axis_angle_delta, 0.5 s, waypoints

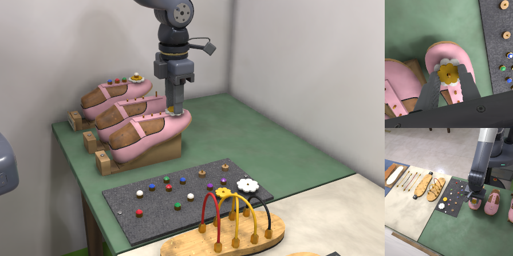R 531 -126 132, 1 -1 -100, -27 -96 1, 29. Camera -64 -781 508, 64 63 -44, 71 -70 2

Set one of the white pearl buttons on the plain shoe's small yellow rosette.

position: 0.0 0.0 0.0; rotation: 0.67 -0.34 0.66 0.5; gripper: 3.9
